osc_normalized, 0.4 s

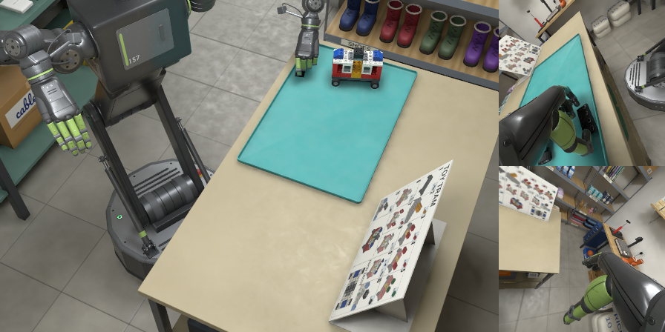R 366 -325 1263, 0 0 -100, 100 0 0, 96, tips 15 -12 123, 21 106 124, 4 106 125, -13 107 122, -28 104 102. L 163 515 838, 0 -1 -100, -68 73 0, 33, tips 16 -14 109, 15 -80 110, 6 -44 74, -10 -40 66, -21 -39 59. Base. Camera 1391 -532 2323, -52 34 -78, 58 81 -3

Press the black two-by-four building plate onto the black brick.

[0.000, 0.000, 0.000, 0.000, 0.000, 0.000, -1.00, 0.000, 0.000, 0.000, 0.000, 0.000, 0.000, 0.000, 0.000, 0.000, 0.000, 0.000, 0.000, 0.000, 0.000, 0.000, 0.001, 0.003, -0.054, 0.000, 0.000, 0.000, 0.42, 0.007, -0.028, -0.017, 0.008, 0.031, -0.015, 0.000, 0.000, 0.000, 0.000, 0.000, 0.000, 0.000, 0.000, 0.000, 0.000, 0.000, 0.000]
